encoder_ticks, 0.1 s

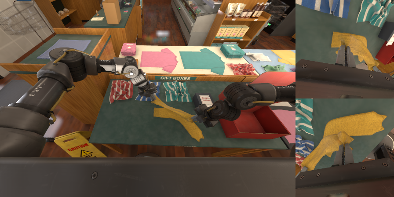R joints 88 56 -113 141 -62 -32 44, 372 -283 946, 26 16 -95, -80 -51 -30, 4. L joints 86 10 -106 87 -48 4 -14, 525 -40 945, -2 -44 -90, -2 -90 44, 3. Torso joints 816. Base. Head 0 54. Camera 123 0 1502, 58 0 -81, 0 -100 0
3050,2690,766,3657,1346,1679,2548,4,3031,2160,845,3036,1502,2096,1887,3,816,0,0,2048,2048,2667

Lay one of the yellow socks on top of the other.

3032,2799,785,3637,1385,1703,2413,5,3015,2109,855,2981,1516,2101,1879,4,816,0,0,2048,2047,2667
